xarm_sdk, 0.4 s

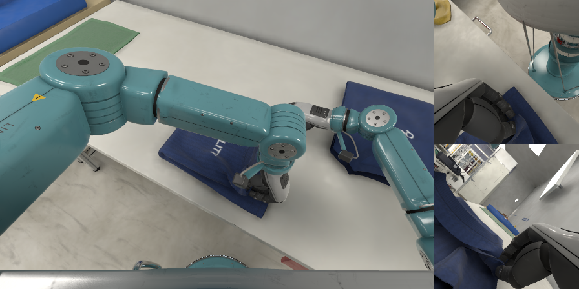R 518 -181 852, 26 46 -85, 41 74 53, 2, tips 15 40 123, 21 56 124, 4 57 125. L 325 -80 852, 25 46 -85, 40 75 53, 2, tips 16 -39 123, 21 -57 124, 4 -57 124. Base. Head 0 57. Camera 145 0 1329, 54 0 -84, 0 -100 0
right.set_servo_cartesian([517.6, -181.5, 851.5, 148.1, 0.1, 151.3])
right.set_gripper_position(18)
right.move_thumb(15.4, 39.7, 123.0)
right.move_index(20.8, 56.4, 124.4)
right.move_middle(3.9, 57.2, 124.5)
left.set_servo_cartesian([325.3, -79.8, 852.0, 148.0, 0.1, 151.5])
left.set_gripper_position(20)
left.move_thumb(15.6, -39.5, 122.9)
left.move_index(21.3, -56.5, 124.0)
left.move_middle(4.3, -56.9, 124.4)
base.move(0.0, 0.0, 0.0)
head.move(0.1, 57.3)

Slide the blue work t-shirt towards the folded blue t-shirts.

right.set_servo_cartesian([516.9, -183.0, 849.9, 145.8, 0.1, 151.3])
right.set_gripper_position(0)
right.move_thumb(15.8, 45.6, 121.0)
right.move_index(21.1, 51.9, 122.8)
right.move_middle(3.9, 55.8, 124.2)
left.set_servo_cartesian([322.7, -80.2, 850.5, 145.1, 0.2, 151.5])
left.set_gripper_position(4)
left.move_thumb(15.8, -45.2, 121.0)
left.move_index(21.1, -53.3, 123.0)
left.move_middle(4.4, -55.4, 123.8)
base.move(-0.1, -0.1, 0.0)
